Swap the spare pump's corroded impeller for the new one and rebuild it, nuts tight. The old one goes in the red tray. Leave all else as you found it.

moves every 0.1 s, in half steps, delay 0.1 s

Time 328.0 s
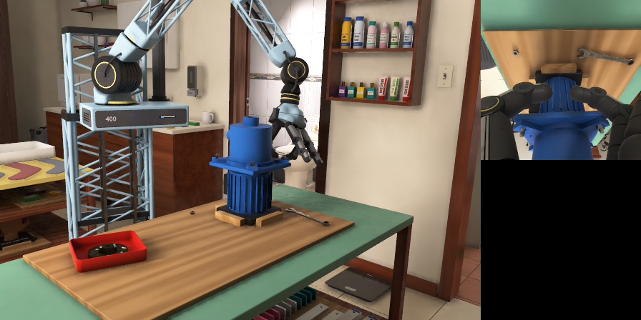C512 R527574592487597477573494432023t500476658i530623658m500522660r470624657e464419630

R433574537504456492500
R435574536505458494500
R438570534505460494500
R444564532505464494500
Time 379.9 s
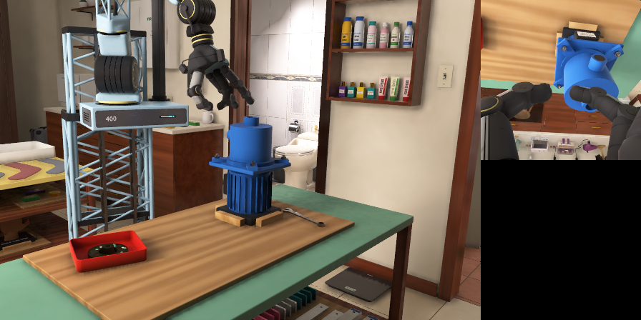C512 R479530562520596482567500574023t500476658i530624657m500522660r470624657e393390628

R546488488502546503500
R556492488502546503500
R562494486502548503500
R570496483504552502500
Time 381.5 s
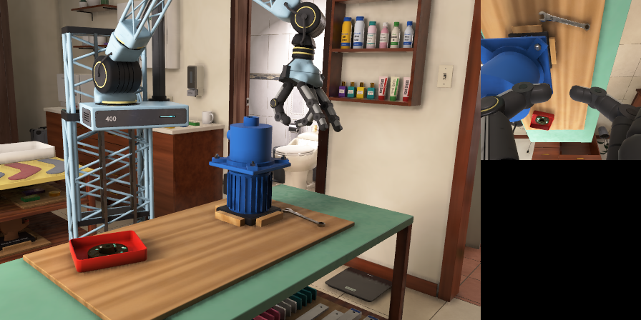C512 R533541551488599493562502422023t500476658i530624657m500522660r470624657e447419603

R533582498502566493500
R534582502501566494500
R534582505500566493500
R532582503500566493500
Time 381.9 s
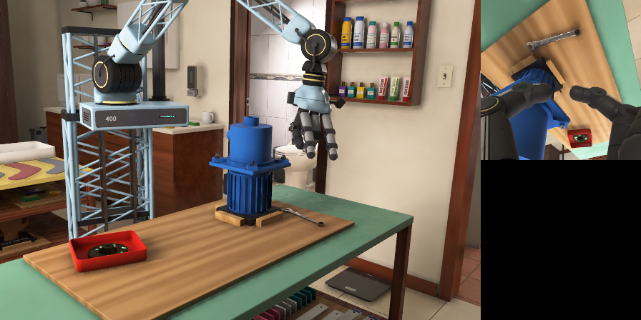C512 R540558551490599500518502402023t500476658i530624657m500522660r470624657e458430599

R533582501500566493500
R534582502500566493500
R534584502498566494500
R534582505496566495500
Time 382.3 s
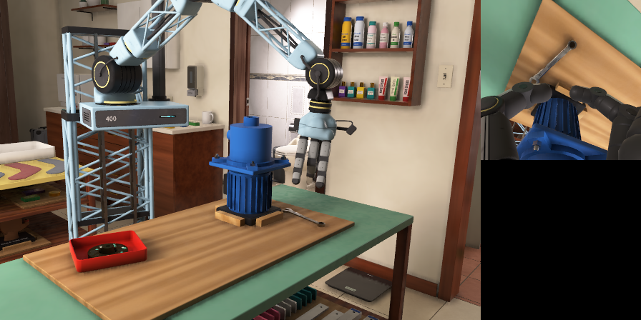C512 R548576551495600504470502405023t500476658i530624657m500522660r470624657e468441598

R534580505495564494500
R534578505495562494500
R528572501496558495500
R521554502496544495500
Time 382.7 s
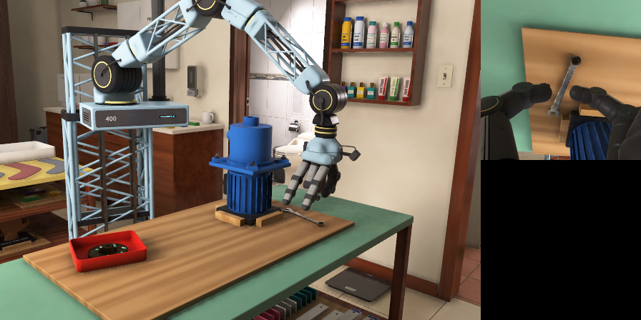C512 R555593552499600503431501428023t500476658i530624657m500522660r470624657e477451601

R514532502498528497500
R504512502
R500504500499504498500
hold
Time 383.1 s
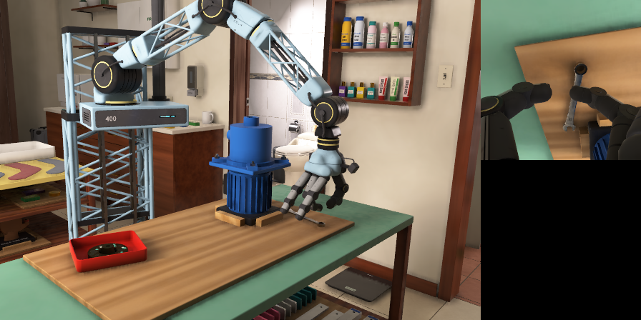C512 R557599552501600502419502441023t500476658i530624657m500522660r470624657e482457602

R500498500
hold
hold
R489500496
R474498489500504500500
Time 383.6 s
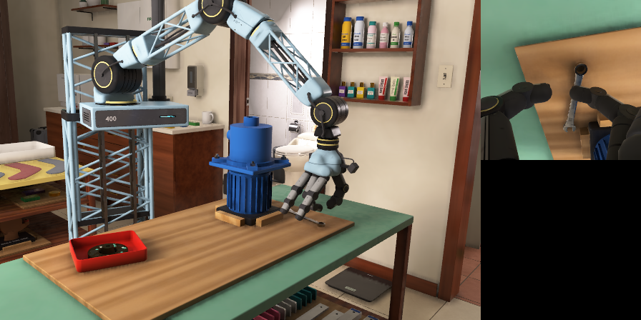C512 R557599552501600501419502442023t500476658i530624657m500522660r470624657e482457603

R464498485500506500500e482484486
R462498486500506500500
R470500490
hold
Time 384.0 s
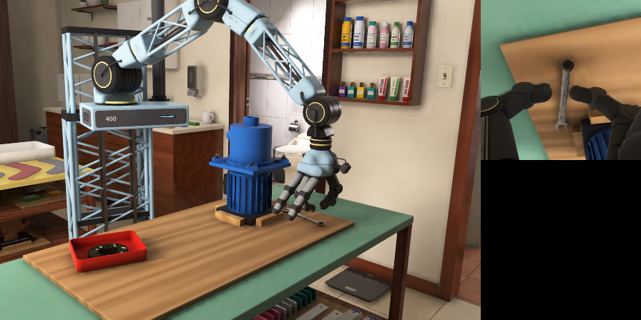C512 R551599550502600501417502444023t500476658i530624657m500522660r470624657e479454601

R497498500
hold
hold
R500504500
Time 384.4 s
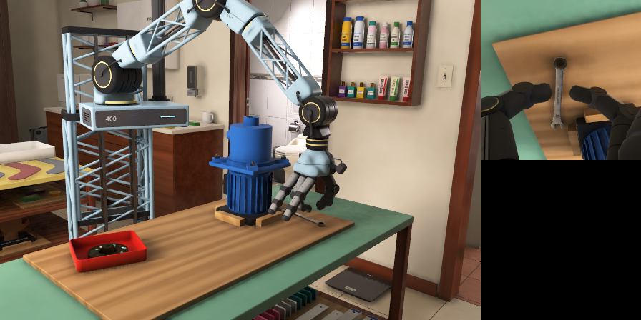C512 R549599549502600501417502445023t500476658i530624657m500522660r470624657e478453600

R500510500500502500500
R500522500
R501530502
R501534502
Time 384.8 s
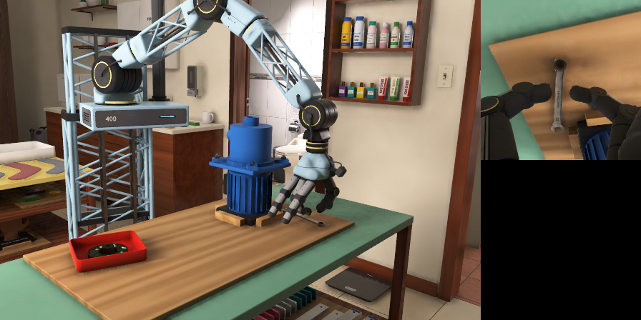C512 R549602549501600501416502445023t500476658i530624657m500522660r470624657e479454600

R500530500
R500522500
R498516501
R498510501
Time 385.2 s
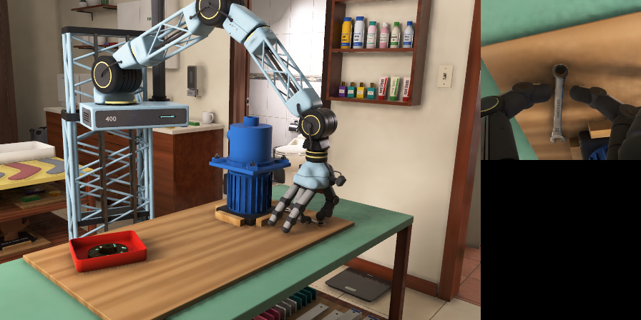C512 R550608550501600501416502445023t500476658i530624657m500522660r470624657e480459599

hold
R500502500
Rm500501501
hold
R500502500
R500506500
hold
Rm500501502
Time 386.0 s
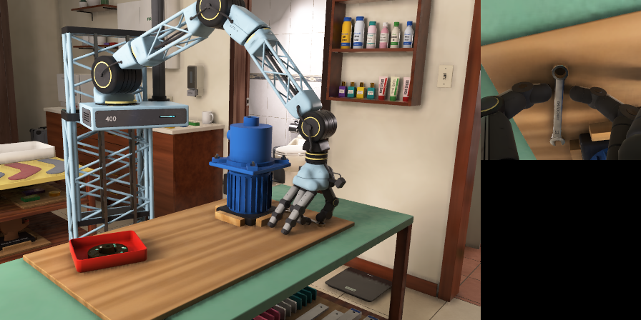C512 R549609550501600501416502445023t500475658i530624657m500522659r470624657e481459599

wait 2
Rt500502501m500499502
Rt500505500m500496501
hold
Rt500504500m500496501
Rt500503500m500496501
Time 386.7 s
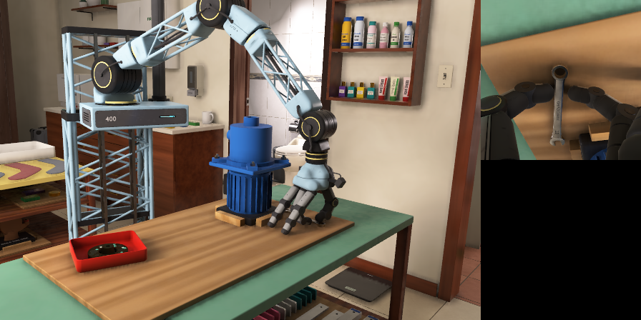C512 R549609550501600501416502445017t500479658i530624657m500519659r470624657e481459599

Rt500503500m500496501
Rt500503500m500496501
Rt500503500m500496501
Rt500504500m500496501
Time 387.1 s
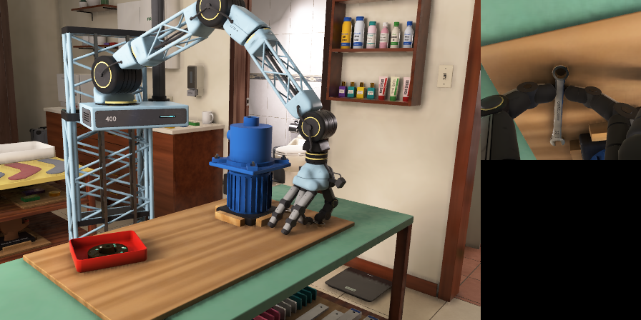C512 R549609550501600501416502445010t500482658i530624657m500515659r470624657e481459599

Rm500496501
Rt500500499m500499500
Rt500501499i500496504m500496498r500496503
Ri500494505r500494505
R498502501t500503499i500493506m500495499r500494505
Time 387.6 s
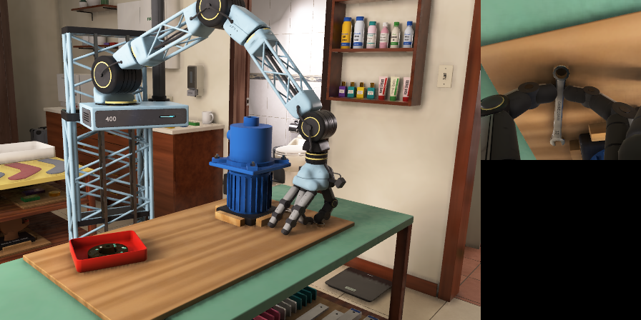C512 R549609550501600501416502445007t500483657i530624658m500513659r470623658e481459599

R500500500m500496499
Ri500493506r500494505
R501502502i500493505r500494505
R500500503i500495504r500494505
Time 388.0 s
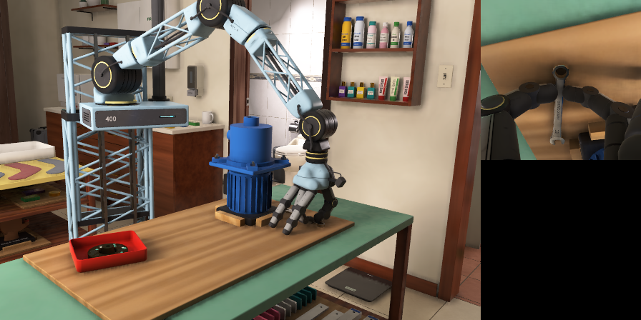C512 R549608549501600500416501445005t500484657i530620661m500512659r470620661e481459599

R500494503502500499500i500496503m500496498r500493505
R501484502i500495504
R500476500
R499470498t500503499i500496503m500495498r500496503
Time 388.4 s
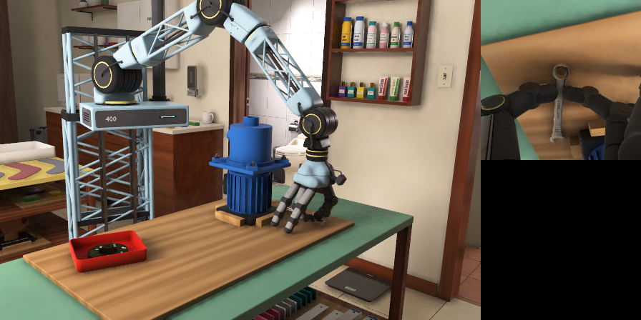C512 R550606550501600501416501445005t500484658i530615665m500512659r470613666e481458600

R499468498t500504498i500497502m500494497r500495503
R502472499t500505498i500497502m500493497r500494504
R500482500i500496503m500492496r500494504
Rt500506497i500495503m500491496r500494503
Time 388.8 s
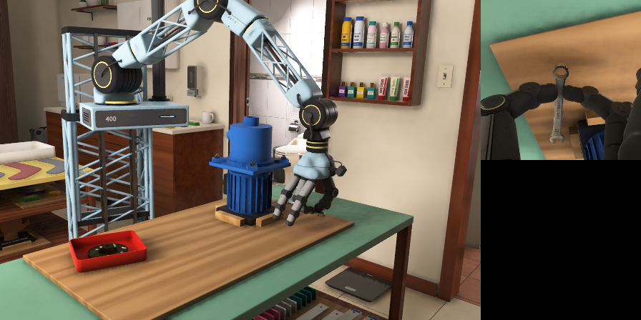C512 R549600550501600501416502445005t500484658i530612667m500512660r470608669e479454601

Ri500495503m500490495r500494503
Rt500507496r500494503
Ri500495503m500489494r500495503
R500494497501498502500i500494503r500495503
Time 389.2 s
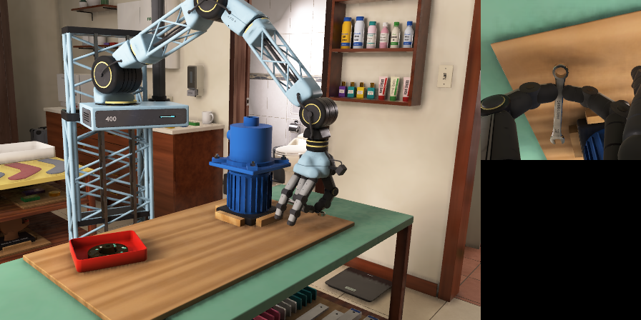C512 R549600550501600501416502445004t500484658i530606671m500512660r470601673e479454601

R503480480501486502500t500506496i500494503m500490494r500495503
R506464461500470500500i500495503m500491495
R506444438500452500500i500495503r500497501
R505432426502440499500i500495502
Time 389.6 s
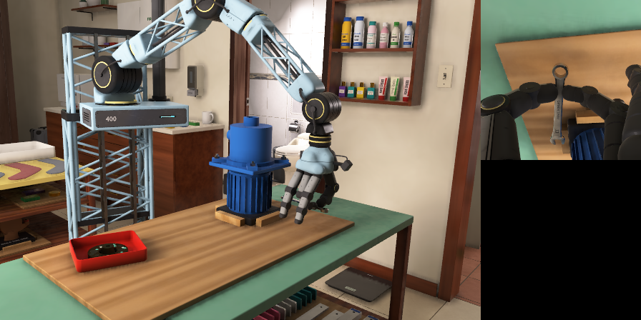C512 R550595544501600501425501434004t500484658i530600674m500511660r470596676e477454598

R499430426502434499500t500506497i500498501
R487438432502434499500i500499500m500492496
R477446442500434500500i500498500e458494454
R465454449501434502500i500498501
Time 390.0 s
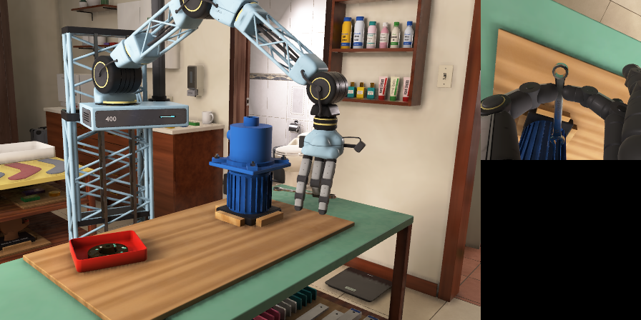C512 R549581530500600502464502407004t500484658i530597676m500511660r470595676e470453589

R452462459501434502500
R442470469502434499500
R432478479502434499500
R421484481501434502500
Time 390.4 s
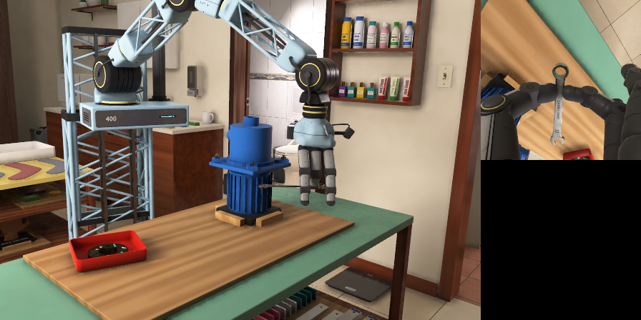C512 R538574522499600502511502401004t500484658i530595676m500511660r470595676e460449581

R418488486501432502500
R416488488501432502500
R415488486501434502500
R418488486500434500500
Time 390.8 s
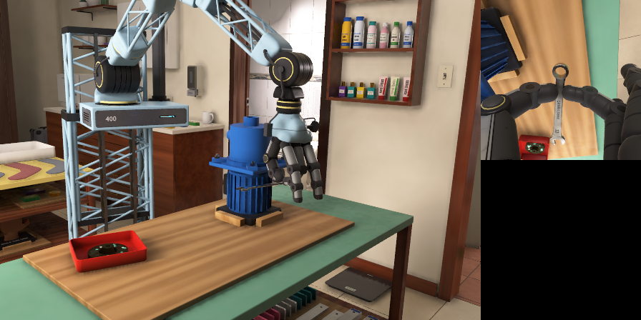C512 R521571519498600502557503418004t500484658i530595677m500511660r470595676e446441577

R418490486500434500500e427472479
R415488486501434502500e426474481
R415488486501434502500e427476482
R418488486501434502500e428476486
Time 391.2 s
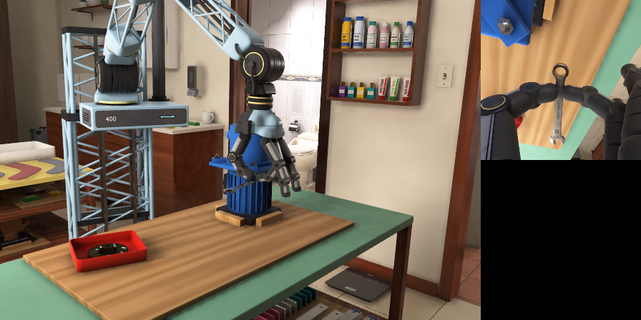C512 R504569516497600500589502454004t500484658i530595677m500511660r470595676e431435573

R418488486501434502500e426478488
R416488485500434500500e426480491
R415488486500434500500e424480492
R416488488500434500500e422484493
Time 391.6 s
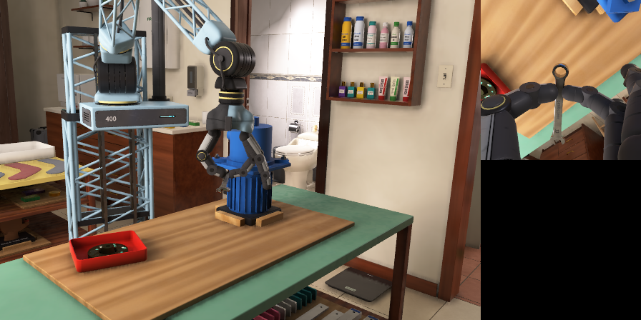C512 R487567513498600499600502501004t500484658i530595677m500511660r470595676e416430570

R418488486500432500500e421486494
R416490488501432502500e421488494
R416488485498434501500e420490497
R418488486500434500500
